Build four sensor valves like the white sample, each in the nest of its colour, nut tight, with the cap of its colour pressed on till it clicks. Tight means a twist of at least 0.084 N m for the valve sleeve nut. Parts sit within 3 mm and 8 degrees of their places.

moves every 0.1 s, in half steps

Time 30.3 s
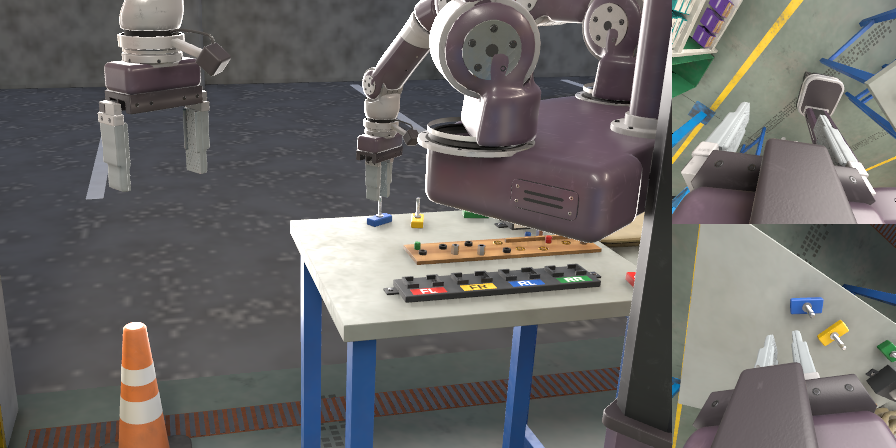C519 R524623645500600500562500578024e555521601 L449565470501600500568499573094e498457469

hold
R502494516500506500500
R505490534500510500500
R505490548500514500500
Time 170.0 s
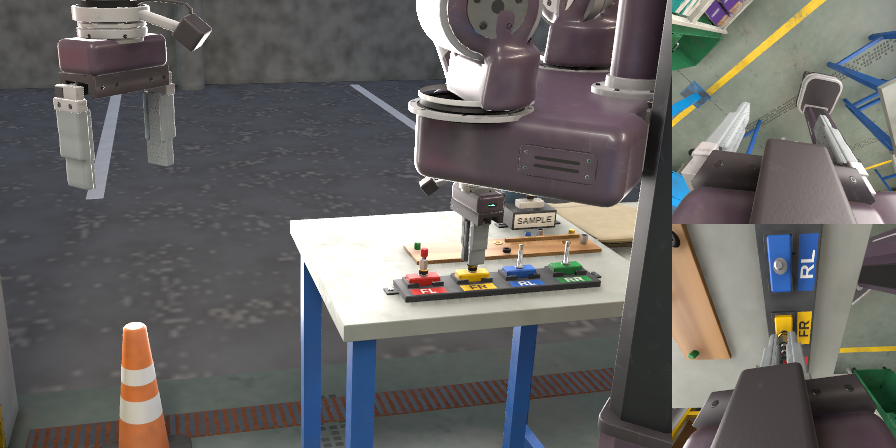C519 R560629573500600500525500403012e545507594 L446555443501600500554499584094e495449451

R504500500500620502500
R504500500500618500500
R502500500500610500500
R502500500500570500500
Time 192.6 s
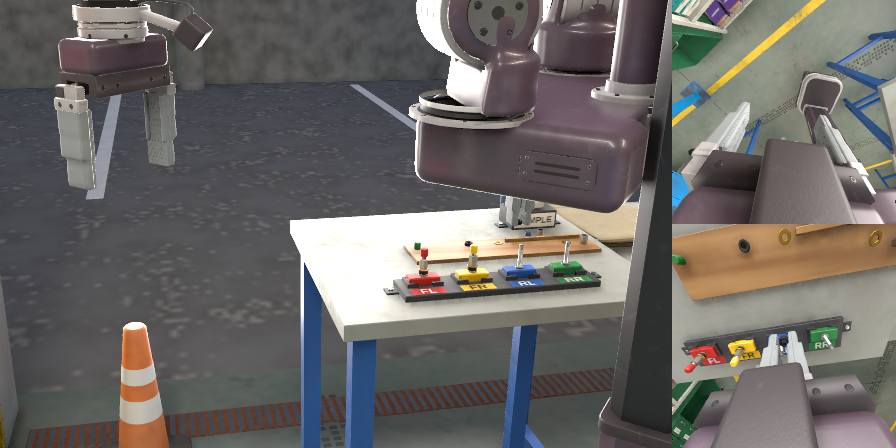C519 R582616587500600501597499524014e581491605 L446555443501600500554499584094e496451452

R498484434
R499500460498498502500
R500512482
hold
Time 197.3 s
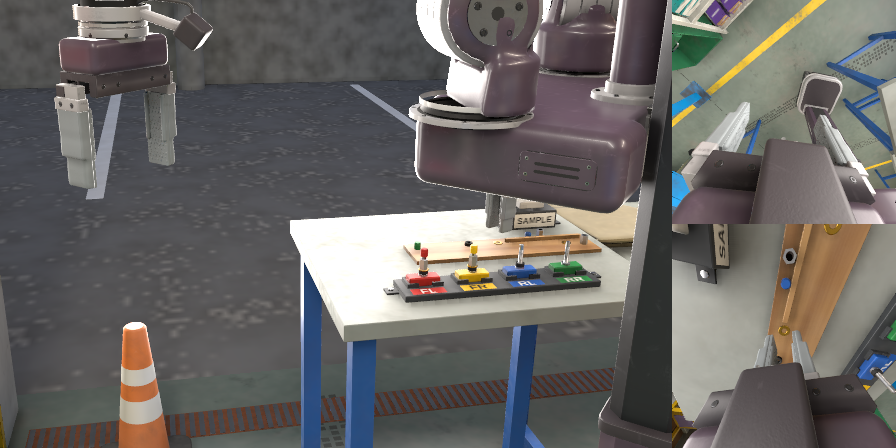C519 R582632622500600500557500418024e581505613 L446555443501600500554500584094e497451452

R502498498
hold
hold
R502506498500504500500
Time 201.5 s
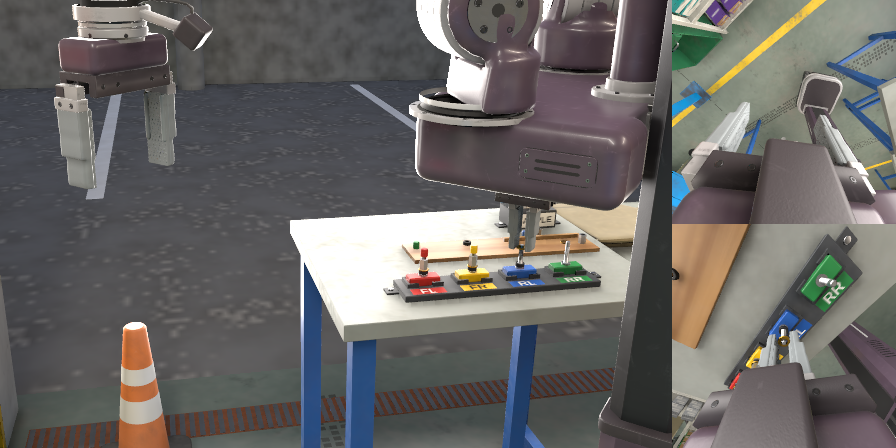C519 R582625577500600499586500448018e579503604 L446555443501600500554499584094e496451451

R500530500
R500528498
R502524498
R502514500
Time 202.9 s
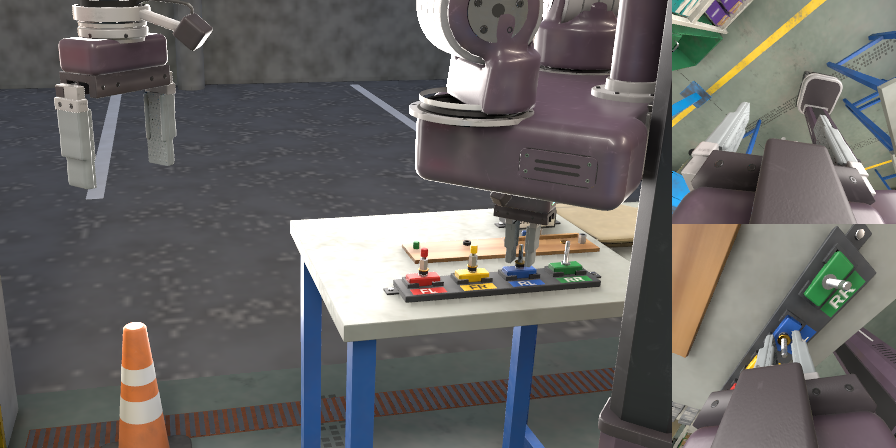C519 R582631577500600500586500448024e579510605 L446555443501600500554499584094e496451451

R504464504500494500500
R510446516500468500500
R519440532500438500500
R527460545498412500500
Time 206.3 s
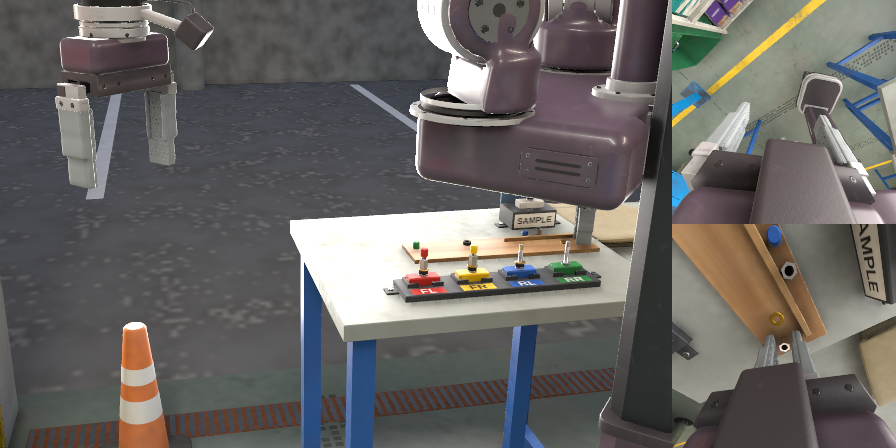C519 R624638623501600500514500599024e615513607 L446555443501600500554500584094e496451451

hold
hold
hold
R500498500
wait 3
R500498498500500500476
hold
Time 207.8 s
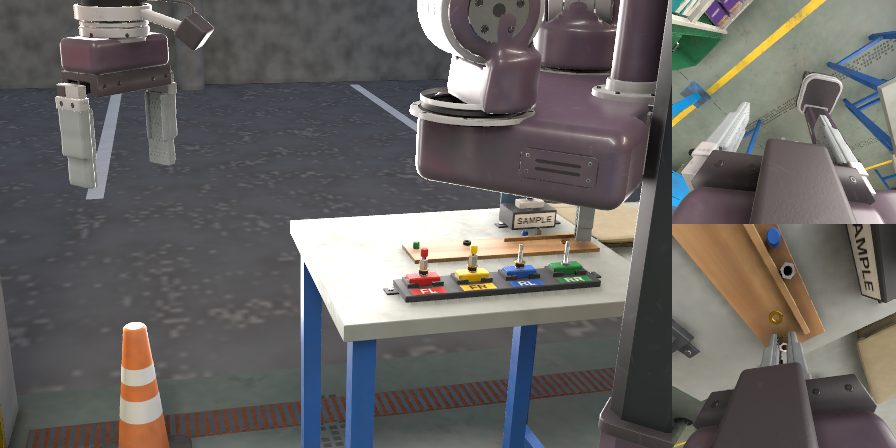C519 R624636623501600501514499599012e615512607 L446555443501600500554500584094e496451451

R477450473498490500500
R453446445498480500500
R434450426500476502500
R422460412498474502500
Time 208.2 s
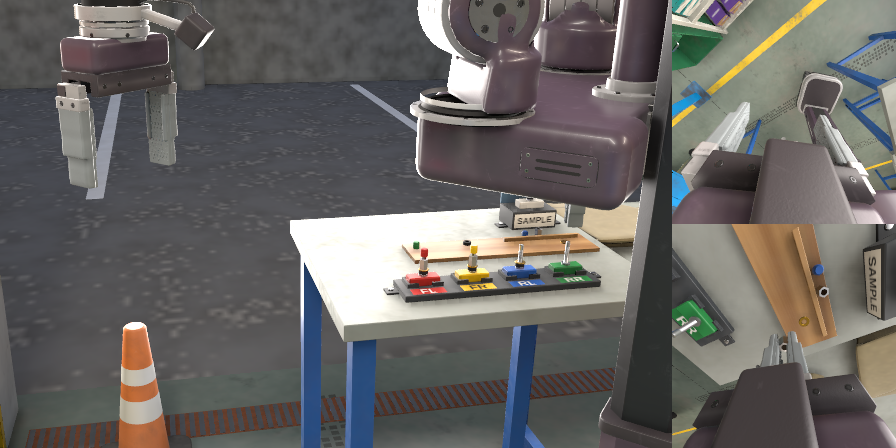C519 R613625612500600501500499600012e611500605 L446555443501600500554500584094e496451452

R418466406498464500500
R420468406498448500500
R426470414498424500500
R432472422498404500500
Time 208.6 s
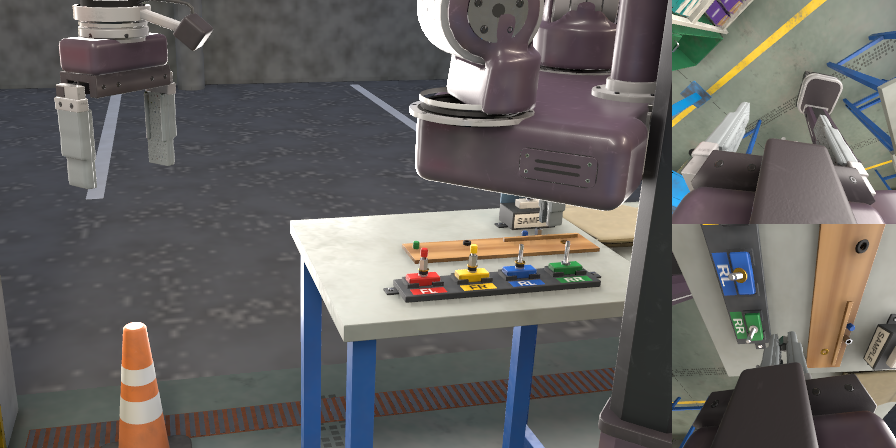C519 R597619594501600500456500590012e599492603 L446555443501600500554500584094e496451452

R436474426498392500500
R440476429498392502500
R444480437498400502500
R453486447498414502500
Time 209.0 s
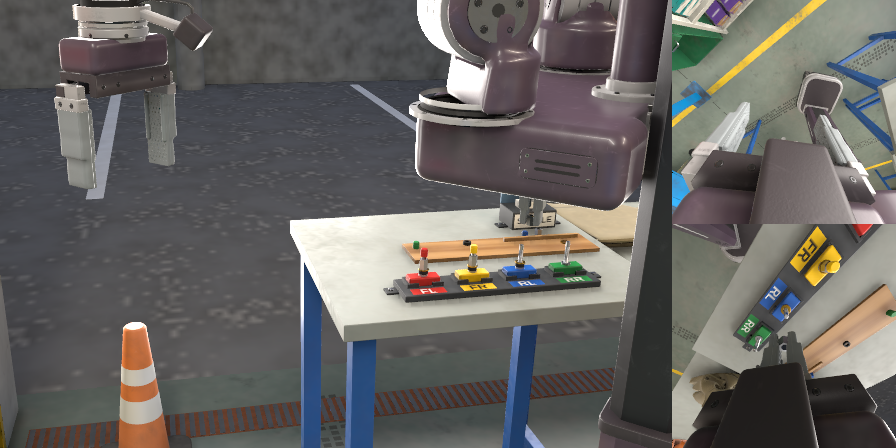C519 R585614580501600500407501536012e585490601 L446555443501600500554500584094e496451452

R471500465500446502500
R490512482500476502500
R498512496
hold
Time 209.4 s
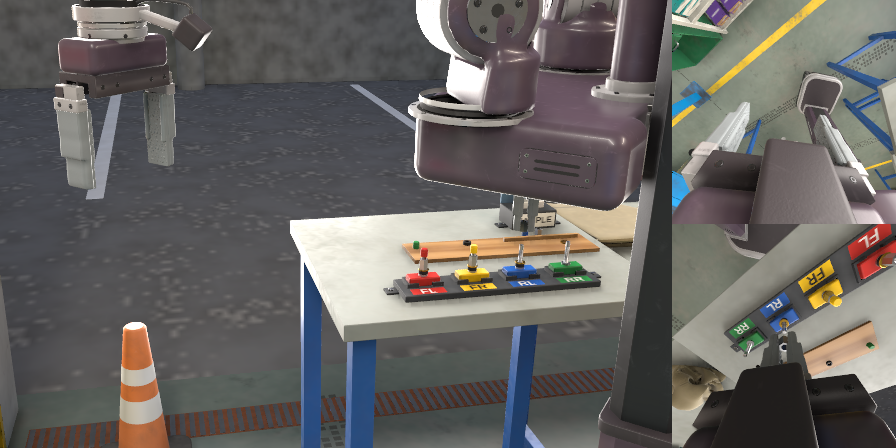C519 R582615577500600500402500519012e580492601 L446555443501600500554500584094e496451452

hold
R502498498
R502500498
R502514500506500500500
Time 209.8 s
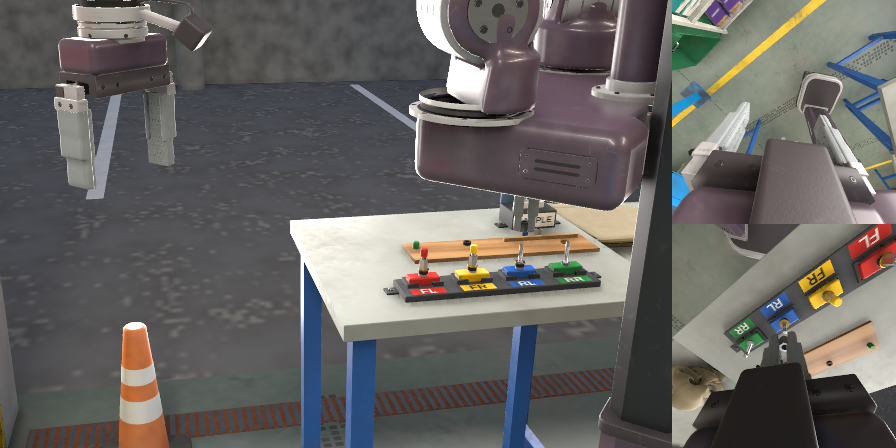C519 R582616577500600500402500519012e580493601 L446555443501600500554499584094e496451451

R502526502514500500500
R502528502518500502500
R502522500516500502500
R502520498
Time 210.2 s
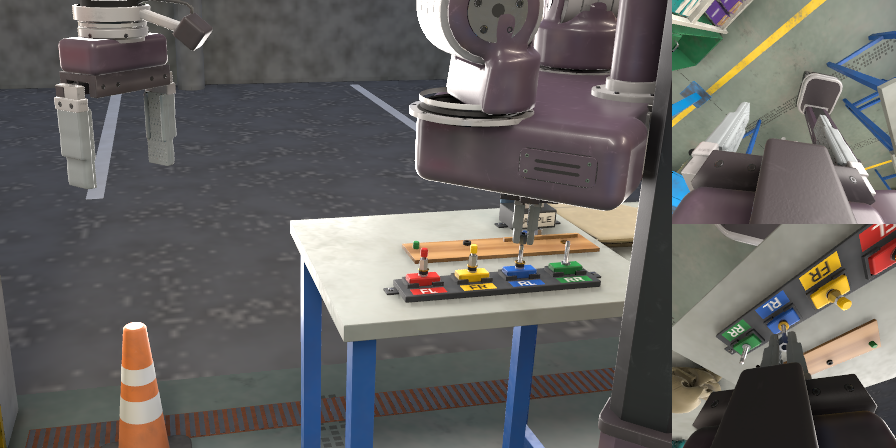C519 R582622577499599511402497519012e580501601 L446555443501600500554499584094e496451451

R500518498
R500516498
R500512500498500500500
R502506498
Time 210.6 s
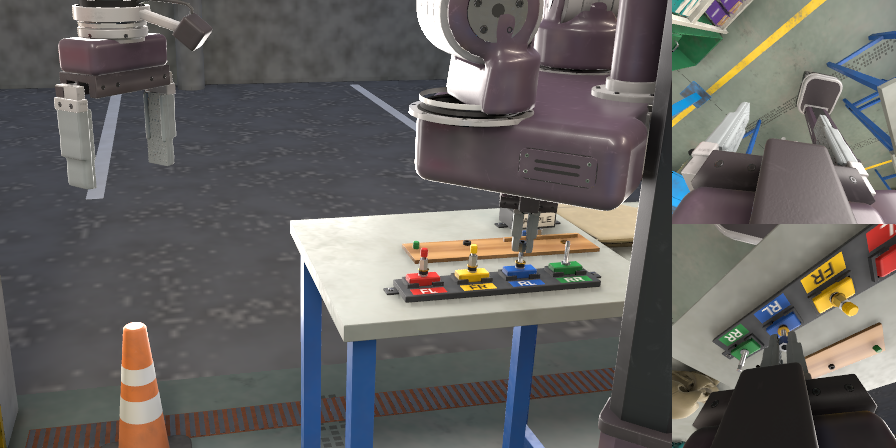C519 R582625577499599510402497519012e580505601 L446555443501600500554499584094e496451451

hold
hold
R500506500488500498500
R500514502478500499500
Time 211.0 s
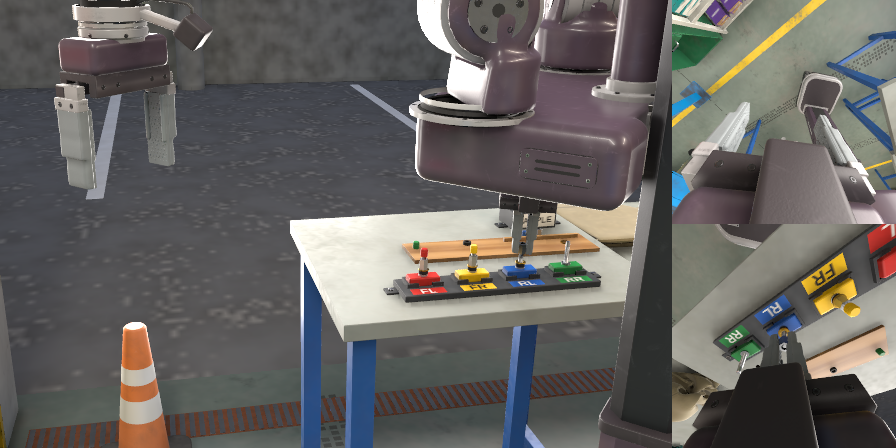C519 R582626577500600505402499519012e579505602 L446555442501600500554499584094e496451451

R500518502484500498500
R500518502494508500500
R500510500500550500500
R502502500500594500500
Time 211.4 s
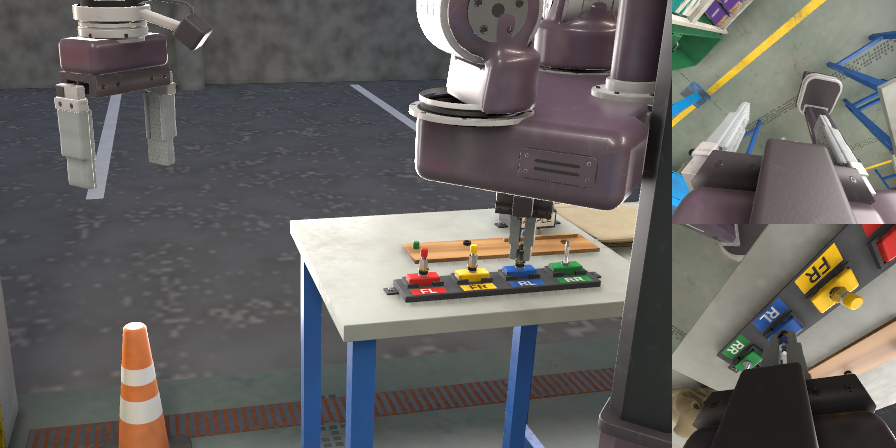C519 R582629578500600500410500543012e579507603 L446555443501600500554500584094e496451451

R502500498500614500500
R500500500502618500500
R500500500502620500500
R500500500500618502500
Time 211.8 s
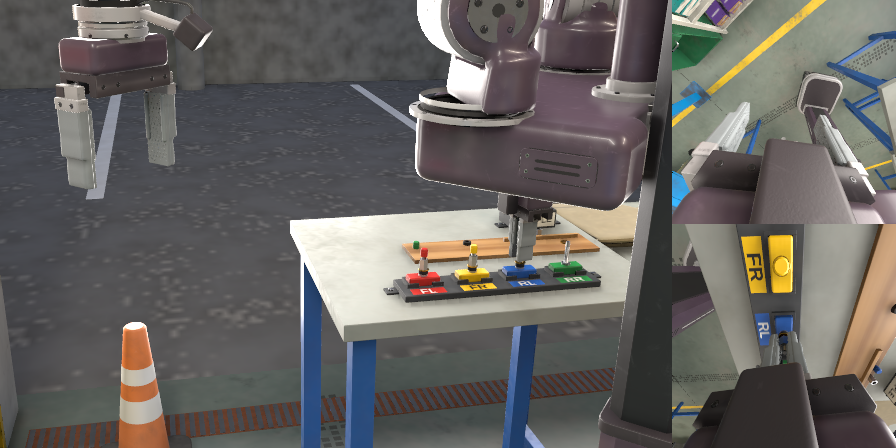C519 R582629578501600500475500597012e579507603 L446555443501600500554499584094e496451451

R502500500500620502500
R502498500500622500500
R502498500500620500500
R502500500502620502500
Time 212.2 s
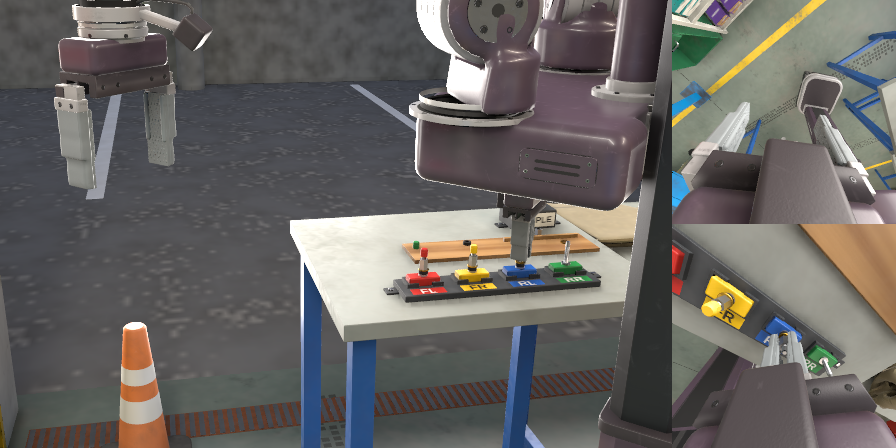C519 R582629578501600500559500581012e579507603 L446555443501600500554499584094e496451451

R502500500502620502500
R502498498500620502500
R500498498500620500500
R502500500500622500500
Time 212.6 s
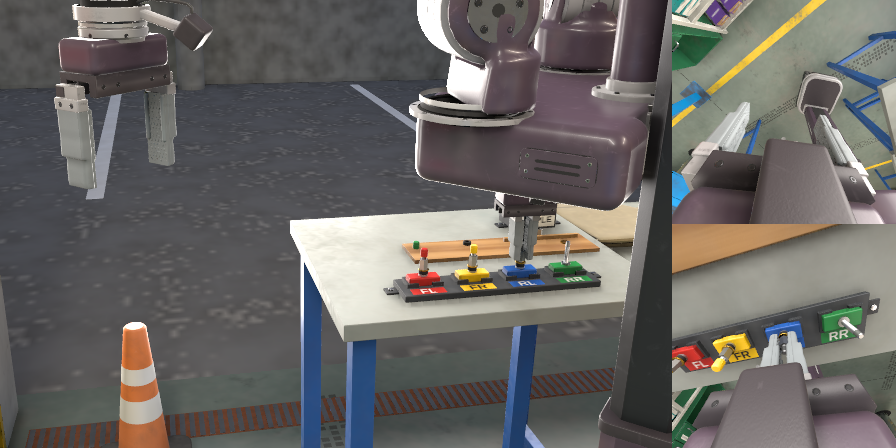C519 R582629578501600500600499505012e579507603 L446555443501600500554500584094e496451451

R502500500502620502500
R502498500502620502500
R502498500502618500500
R502500500500620500500
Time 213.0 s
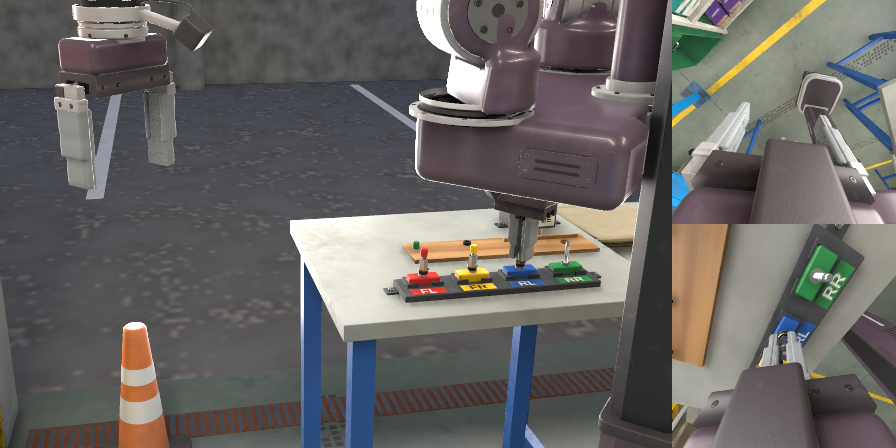C519 R582629578500600500568499426012e580507603 L446555443501600500554499584094e496451451

R502500500502620500500
R502498498502622500500
R502498498502620500500e500502504
R502500498502620502500
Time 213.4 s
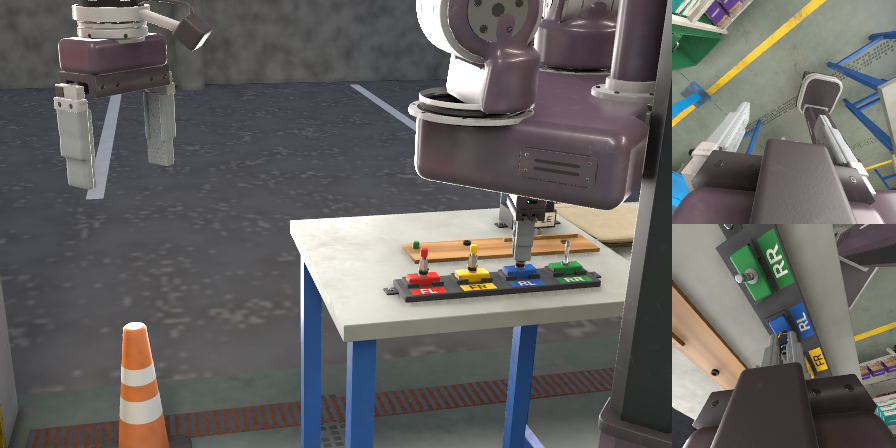C519 R582629578500600500485500401012e580507603 L446555443501600500554499584094e496451451

R502500500502620500500
R502498500500620500500
R500498500500620500500
R500498498502612500500
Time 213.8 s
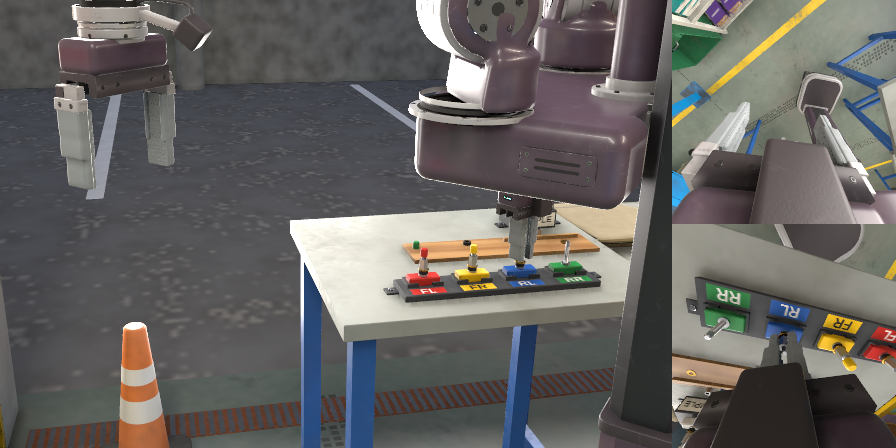C519 R582629578500600500414500449012e580507603 L446555443501600500554499584094e496451451

R502498498502572500500
hold
R502500500500504500500
hold
hold
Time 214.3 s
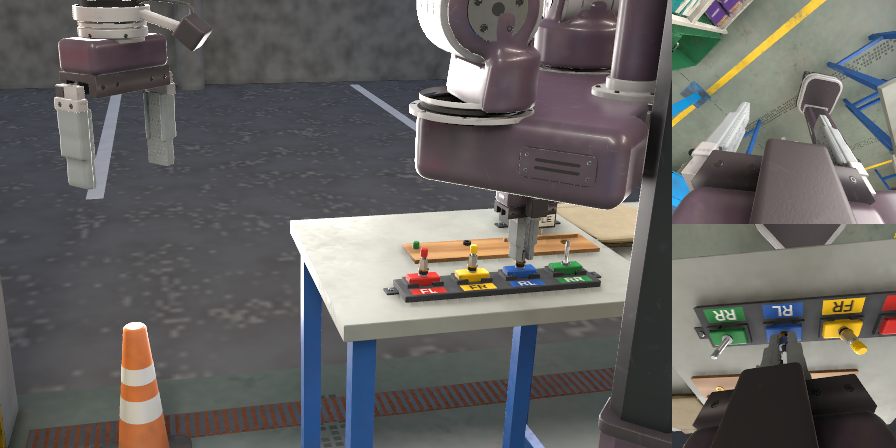C519 R582629578500600500405500468012e580507603 L446555443501600500554499584094e496451451

R502498498500500500512
hold
hold
R500500500
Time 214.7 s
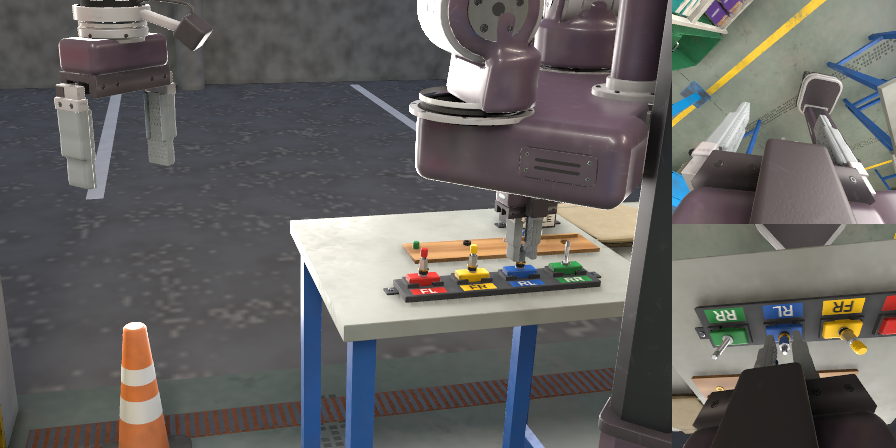C519 R582629577500600500405500468024e580507603 L446555443501600500554499584094e496451451

R500500500500492500500
R500498500500452500500
R500496500500408500500
R502498500500386500500
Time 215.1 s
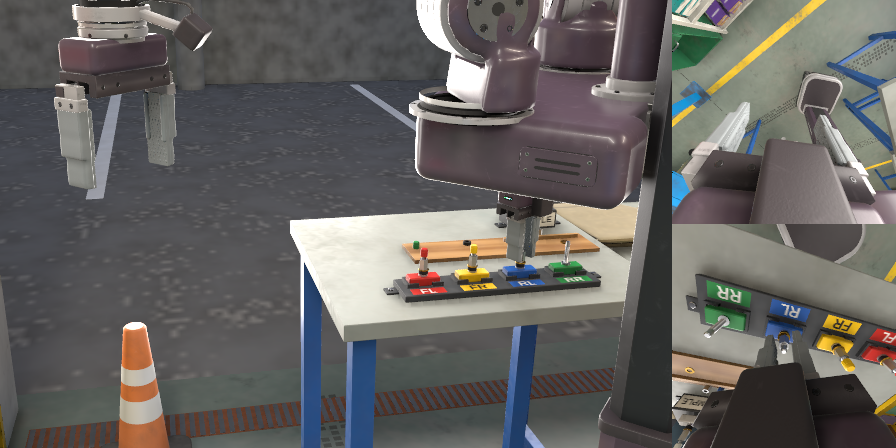C519 R582629578500600500429500430024e579507603 L446555443501600500554499584094e496451451

R502498500498384498500
R502498500498382498500
R500498500500382500500
R500500498500382500500
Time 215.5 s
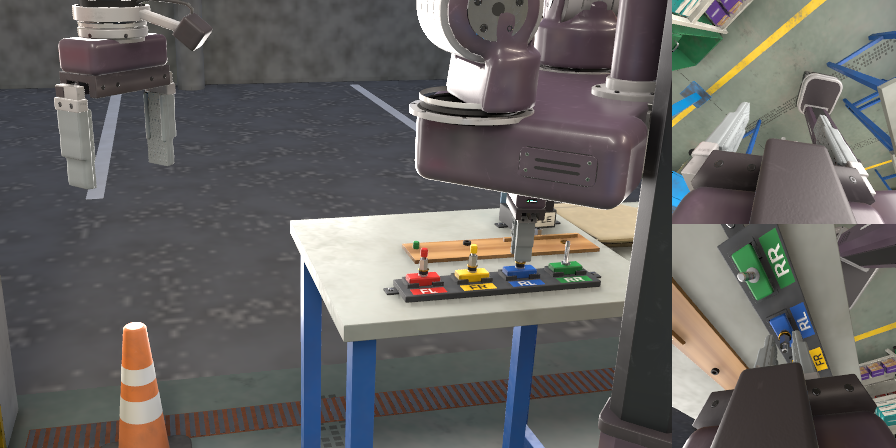C519 R582629578500600500507500400024e579506603 L446555443501600500554499584094e496451451

R502500498500382500500
R502500498498380500500
R502498500498382498500
R500498500500382498500
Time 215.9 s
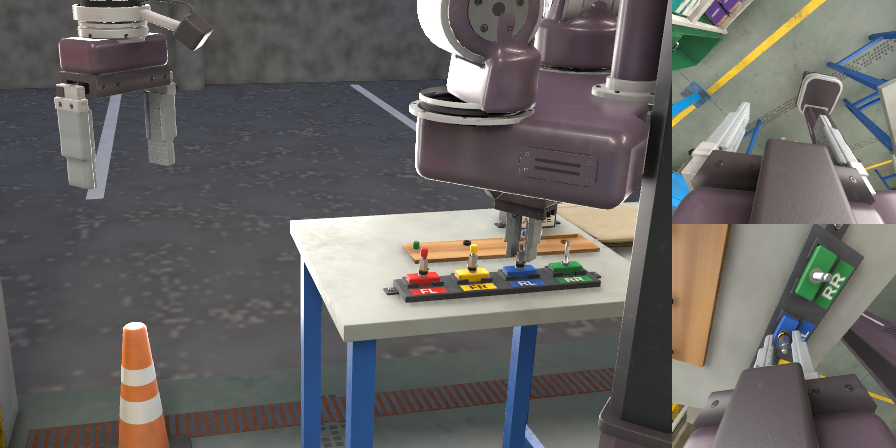C519 R582629578501600500582499442024e579506603 L446555443501600500554499584094e496451451

R500498500500382500500
R500500498498384500500
R502500498500384498500
R502500500500382498500
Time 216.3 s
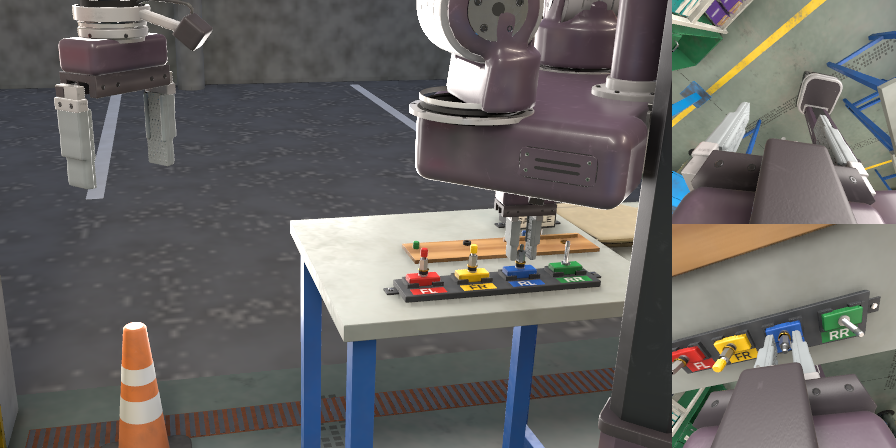C519 R582629578500600500597499525024e579507603 L446555443501600500554499584094e496451451

R502498500498382500500
R500498500498382500500
R502498498500382498500
R502500498500384498500
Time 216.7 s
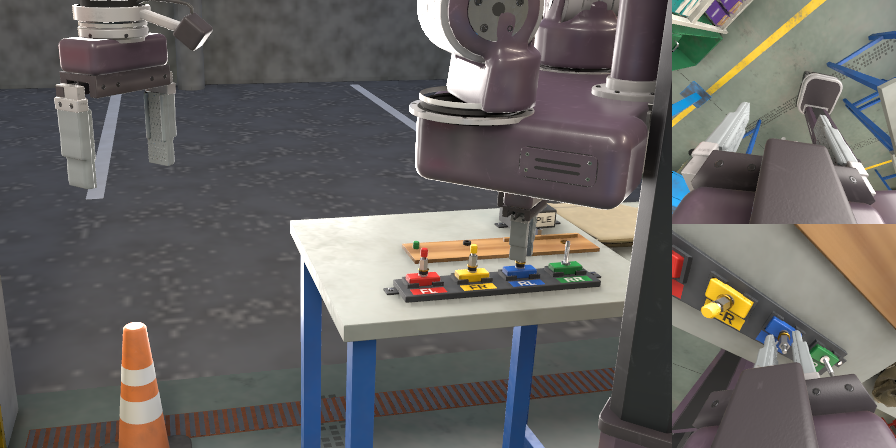C519 R582629578501600500543500590024e579506603 L446555443501600500554499584094e496451451

R500500500500382500500
R500498500500380500500
R502498500500382500500
R502500498500384498500
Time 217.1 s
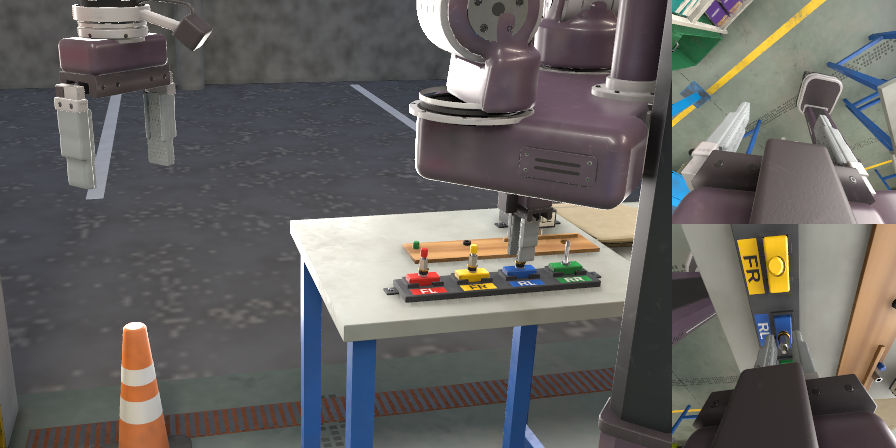C519 R582629578500600500459500591024e580506603 L446555443501600500554499584094e496451451

R502500498500390498500
R500498498500430500500
R500498500500474500500
hold
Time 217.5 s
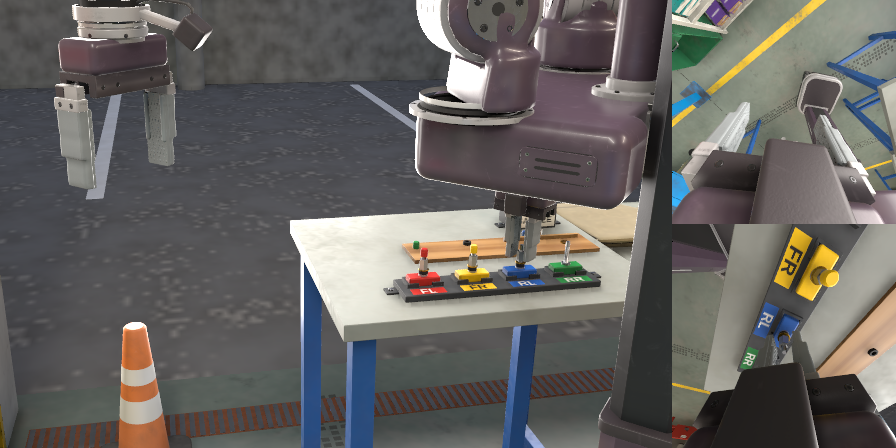C519 R582629578501600500425500566024e579506603 L446555443501600500554499584094e496451451

hold
R502500500500502500476
hold
hold
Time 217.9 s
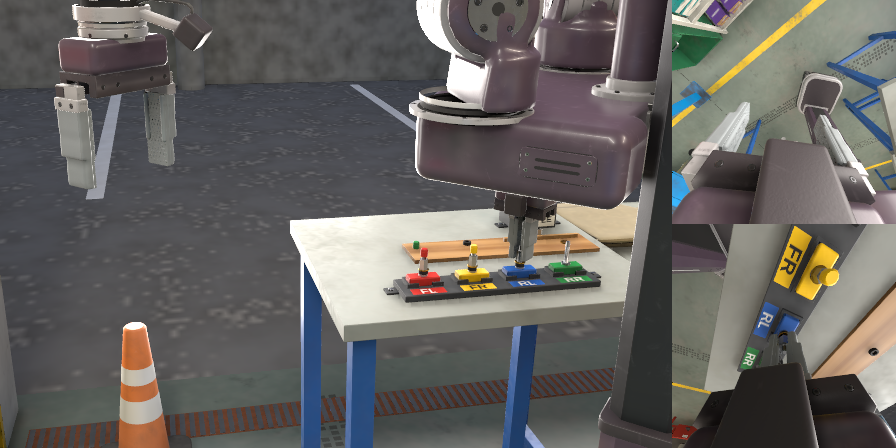C519 R582629578501600500425501566012e579507603 L446555443501600500554499584094e496451451

hold
R500498498500508500500
R502498498500548500500
R502500498500592502500
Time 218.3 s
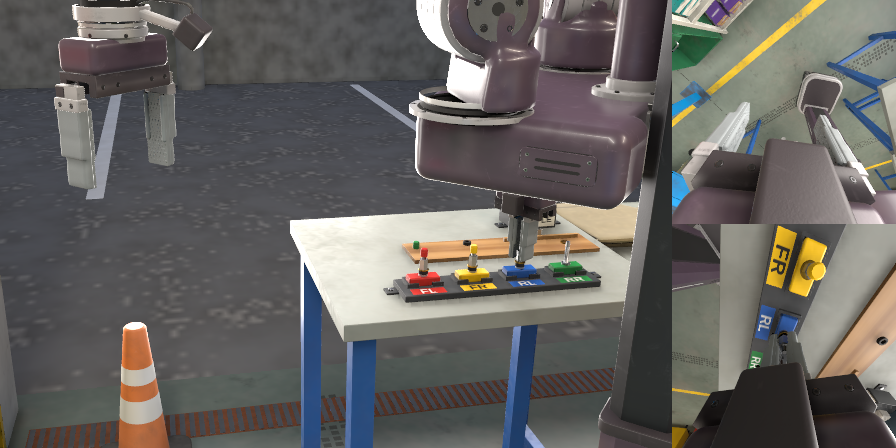C519 R582629578501600500443501582012e579506603 L446555443501600500554499584094e496451451

R502500498502614502500
R502500500500616500500
R502500500500618500500e498502506
R500500500500618502500
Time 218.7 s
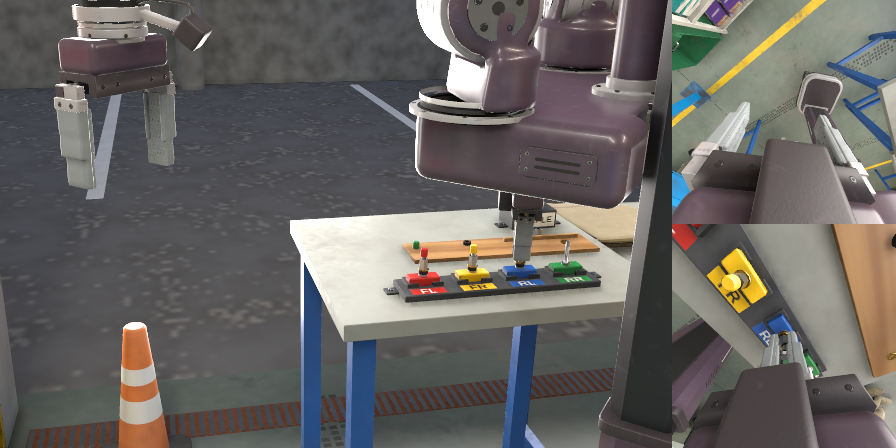C519 R582629578501600500525500597012e579507603 L446555443501600500554499584094e496451451

R500500500502618502500
R502500500502618500500
R502500500500618500500
R500500500500620502500
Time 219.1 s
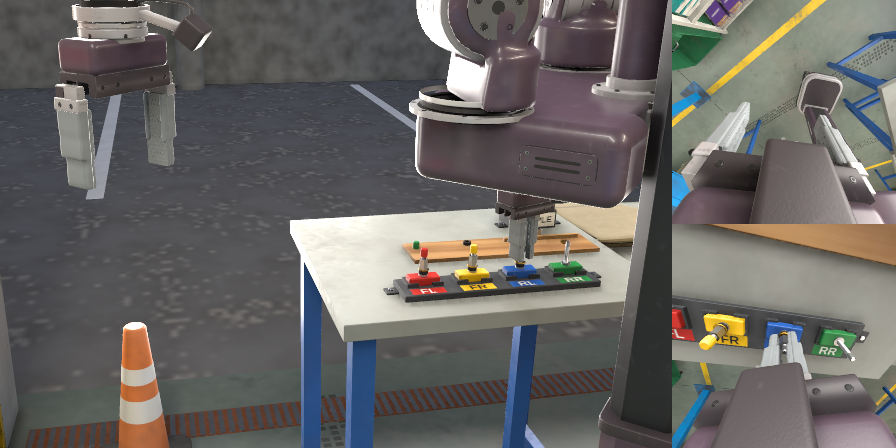C519 R582629578501600499590500543012e579507603 L446555443501600500554499584094e496450451

R502500500502618502500
R502500500502618500500
R502500500502618500500
R502500500502618500500
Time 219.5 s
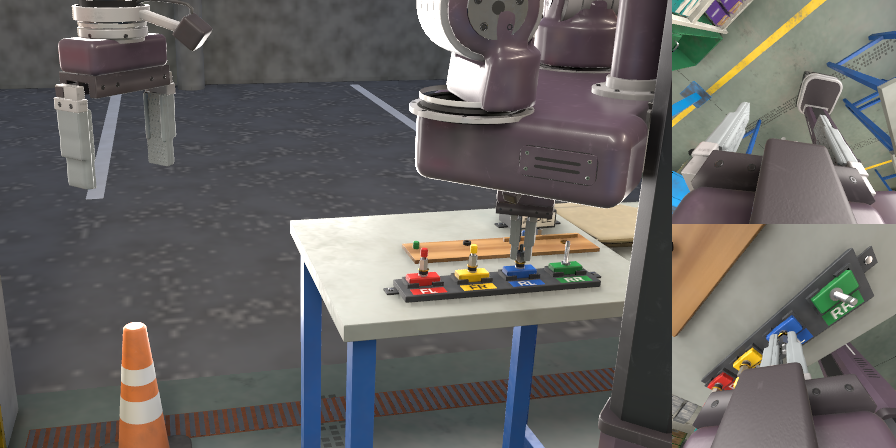C519 R582629578500600500591500458012e579507603 L446555443501600500554499584094e496450451

R502500500502618500500
R502500500500618500500
R502500500502618500500
R502500500502618500500
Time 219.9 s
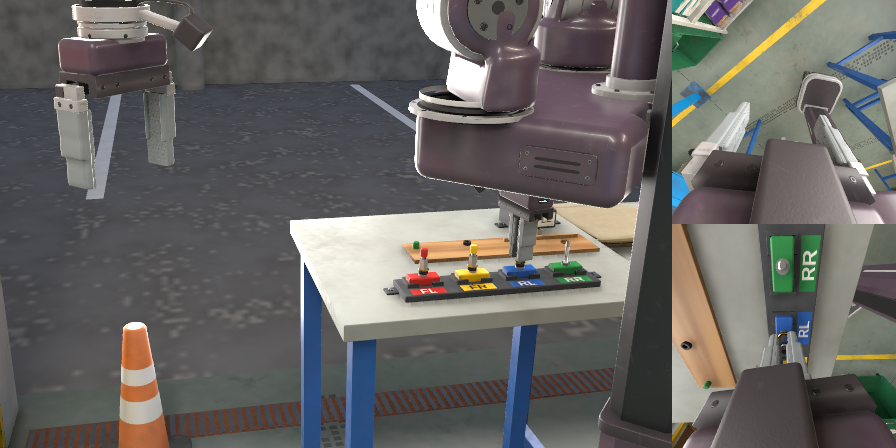C519 R582629578500600500527500404012e579507603 L446555443501600500554499584094e496450451

R502498500502620500500
R502498500502618500500
R502500500502618500500
R502500498502618500500e500504506 Le500502500
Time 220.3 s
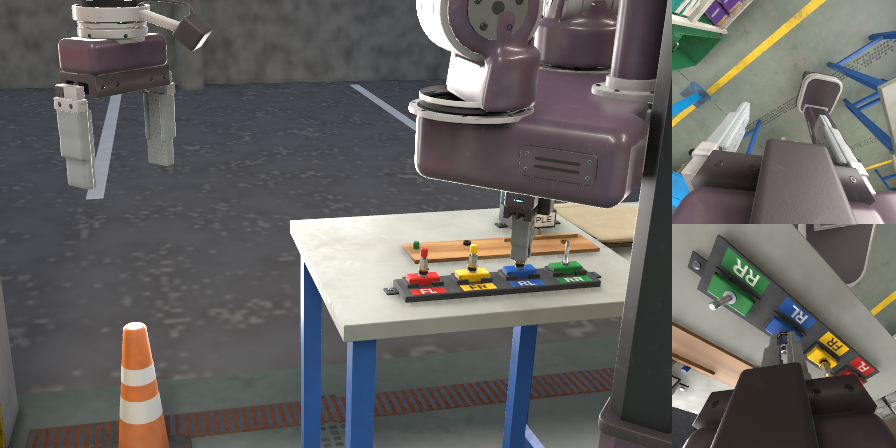C519 R582629578500600500443500418012e579507602 L446555443501600500554499584094e496450451

R502498498500618500500
R502498500500610500500
R502500500500568500500
R502500500502526500500
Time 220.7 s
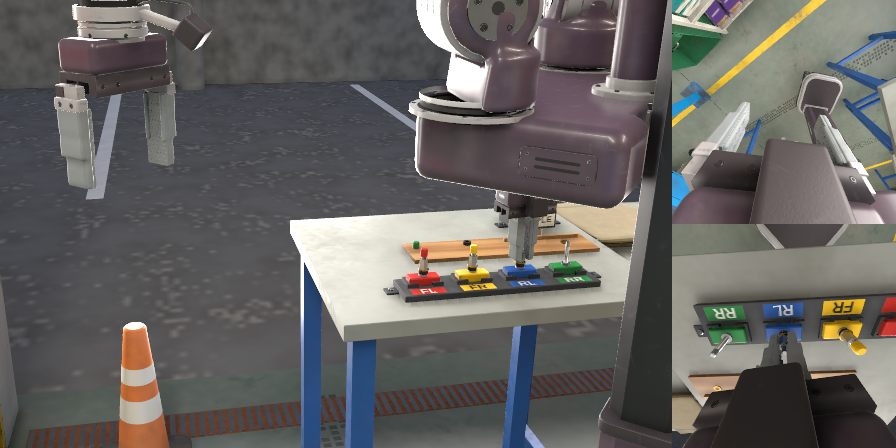C519 R582629578500600500406500467012e580507603 L446555443501600500554499584094e496451451

hold
hold
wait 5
R504500500500500500512
hold
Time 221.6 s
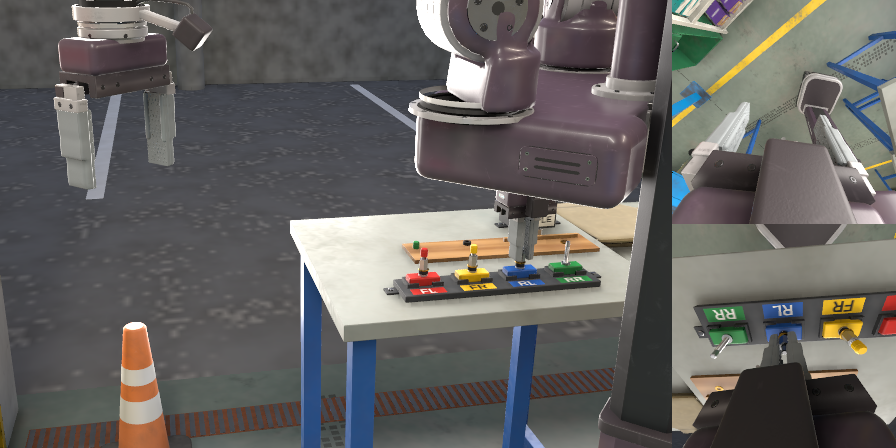C519 R582629578500600500405500467019e580507603 L446555443501600500554499584094e496451451

hold
R500498498
R500498498500474500500
R500498498500428500500
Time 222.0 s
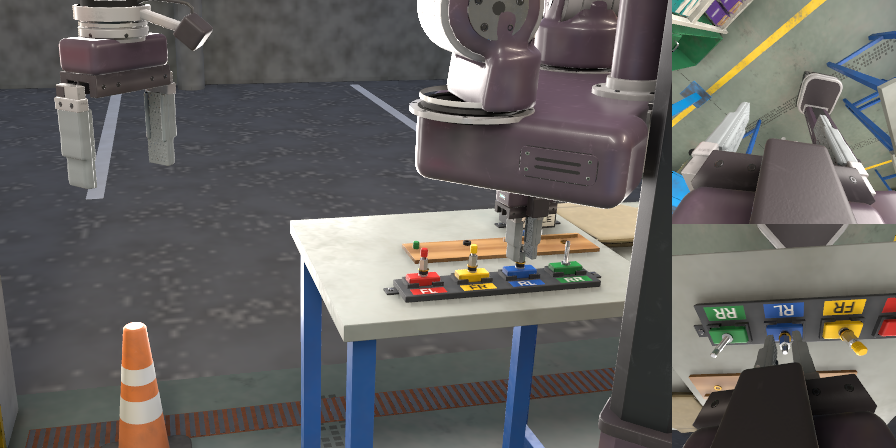C519 R582629578500600500408500461024e580507603 L446555443501600500554500584094e496451451

R502498500500394498500
R502498500500384498500
R500500500498382500500
R500500498498382500500
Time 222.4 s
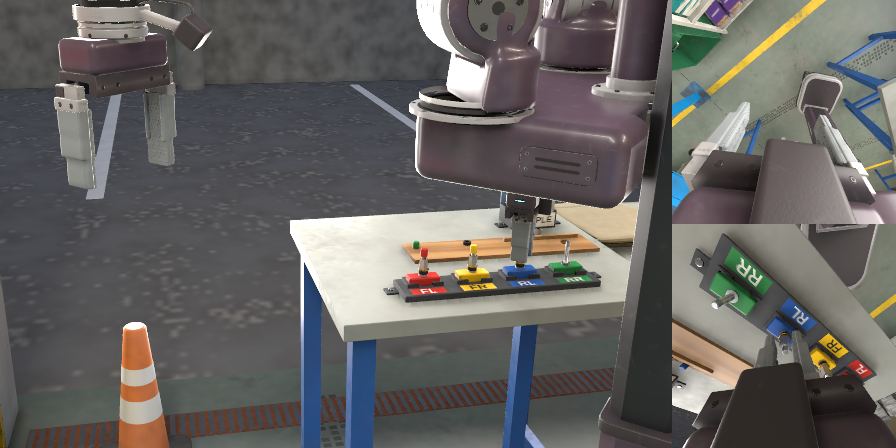C519 R582629578500600500466500406024e580507603 L446555443501600500554499584094e496451451

R502498498500382500500
R502498500500382500500
R502500500500380498500
R502500500500382498500
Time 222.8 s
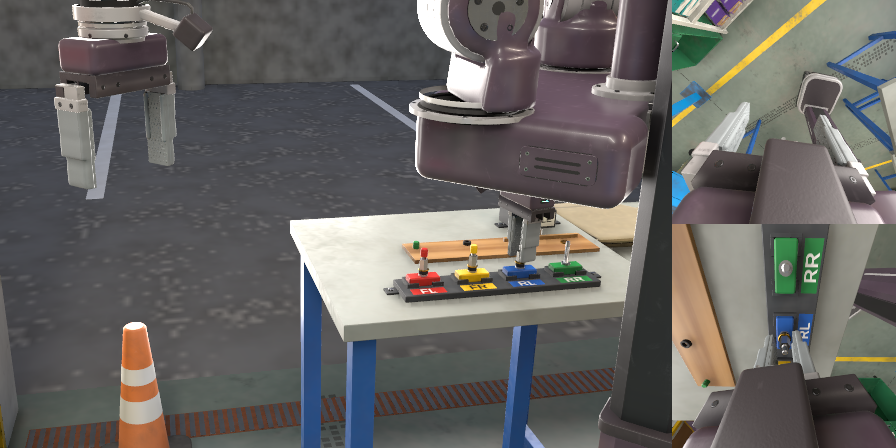C519 R582629578500600500550500413024e580507603 L446555443501600500554499584094e496451451

R500498498498382498500
R500498500498382500500
R500500500498382500500
R502500498500382500500
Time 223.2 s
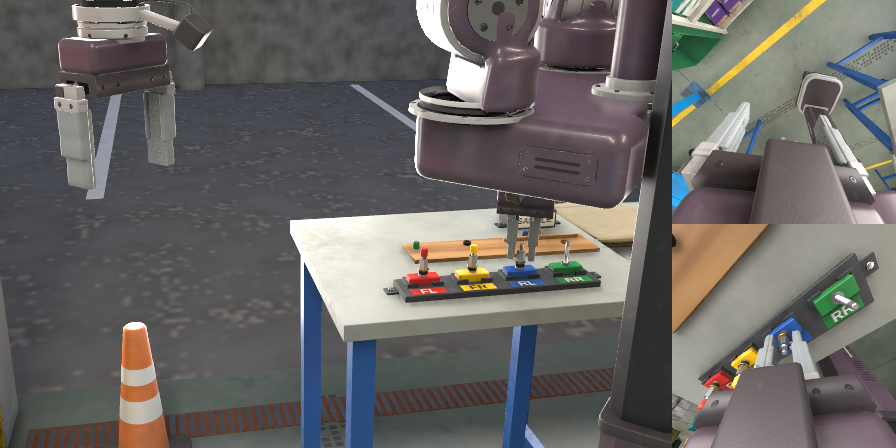C519 R582629578500600500599500483024e580507603 L446555443501600500554499584094e496451451

R502498498500384498500
R502498498500382498500
R500498500500382498500
R502500500498380500500
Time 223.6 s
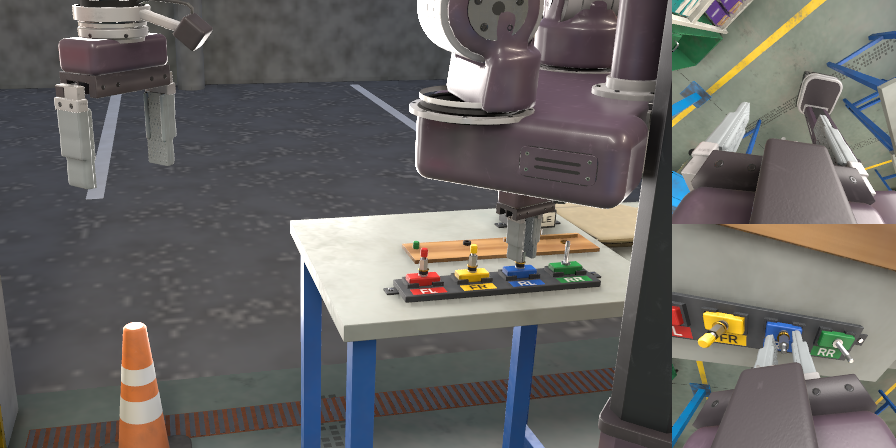C519 R582629578500600500577500564024e580507603 L446555443501600500554499584094e496451451

R502500500498382500500
R502500500500382498500
R500498500500382498500
R500498498500382500500
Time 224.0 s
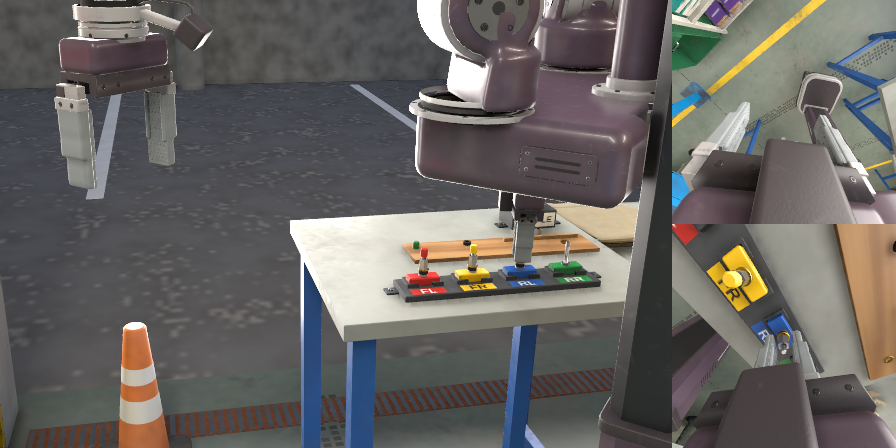C519 R582629578501600500500500600024e580507603 L446555443501600500554500584094e496451451

R500498498500382500500
R502500498500382500500
R502500500500410500500
R502498500500454500500
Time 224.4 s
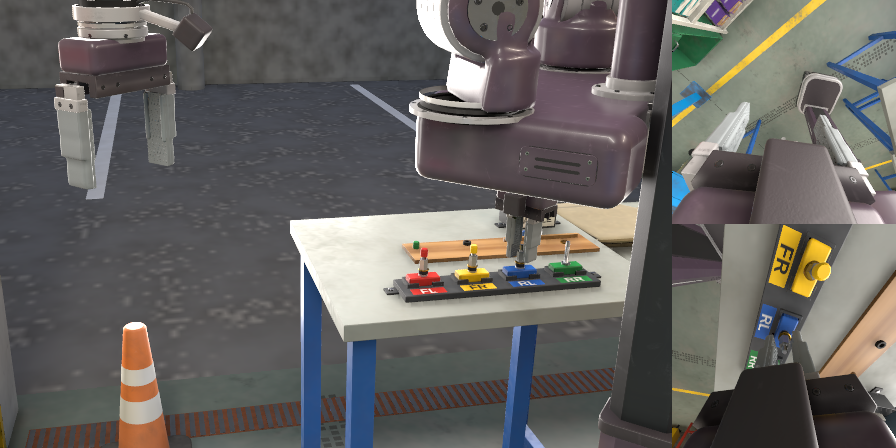C519 R582629578500600500428500570024e580507603 L446555443501600500554499584094e496451451

hold
hold
hold
R500500498500502500476
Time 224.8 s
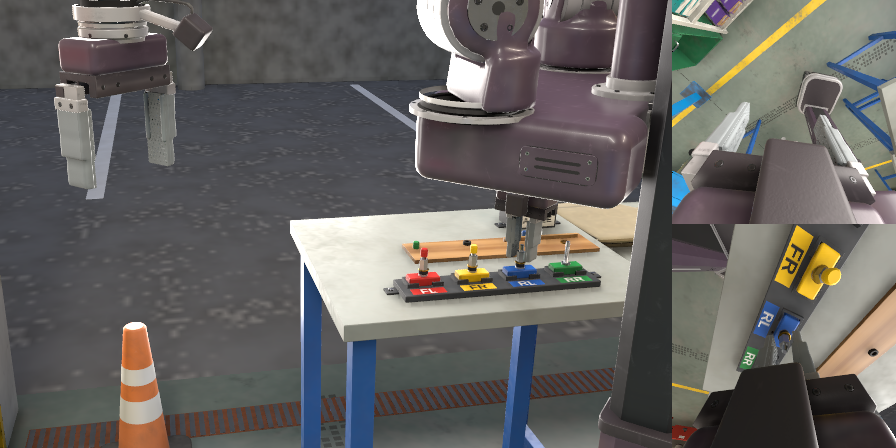C519 R582629578500600500424500565024e580507603 L446555443501600500554499584094e496451451

hold
hold
hold
R502500500500526500500
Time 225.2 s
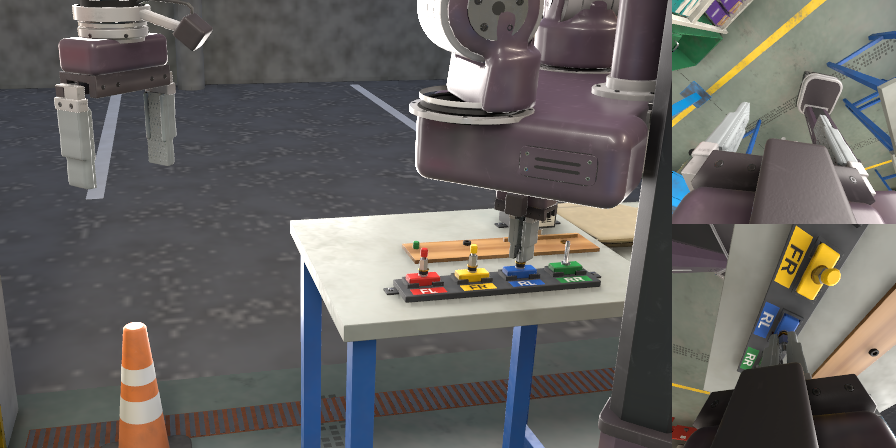C519 R582629578500600500425500566012e580507603 L446555443501600500554499584094e496451451

R500500500500572500500
R500500500502606500500
R500500498502616500500
R502500498500618502500
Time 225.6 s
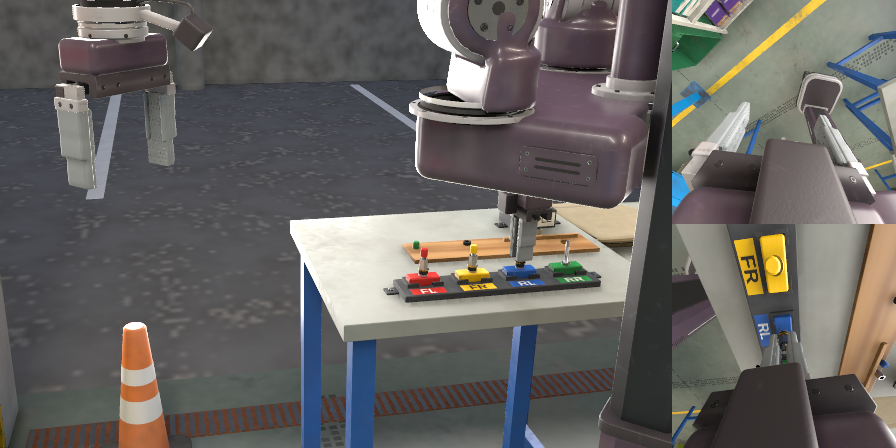C519 R582629578501600500482500598012e579507603 L446555443501600500554499584094e496451451

R502500500500618502500
R502500500500618500500
R500500500500618500500
R500500500502618500500
